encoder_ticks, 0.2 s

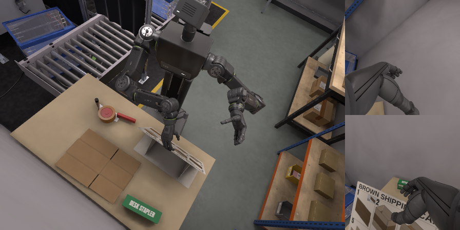R joints 65 1 -64 94 30 -81 96, 530 174 1086, 4 58 -81, 99 -12 -3, 49, tips 12 9 104, 18 70 105, 3 70 106, -10 70 102, -23 72 92. L joints 11 68 21 141 29 -71 149, 482 349 1324, 90 -43 7, -43 -89 15, 81, tips 13 10 103, 18 -89 104, 3 -89 105, -11 -90 102, -24 -88 86. Torso joints 775. Base. Camera 893 136 1972, -50 -4 -87, -38 91 18
2789,2064,1320,3117,2386,1132,3136,49,12,9,104,18,70,105,3,70,106,-10,70,102,-23,72,92,2175,2820,2282,3652,2377,1244,3740,81,13,10,103,18,-89,104,3,-89,105,-11,-90,102,-24,-88,86,775,0,0,2048

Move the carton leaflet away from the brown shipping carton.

2849,2053,1295,3048,2480,1124,3176,48,12,9,104,18,70,105,3,70,106,-10,71,102,-23,72,92,2175,2820,2283,3652,2378,1244,3739,81,13,10,103,18,-89,104,3,-89,105,-11,-90,102,-24,-88,86,774,0,0,2048
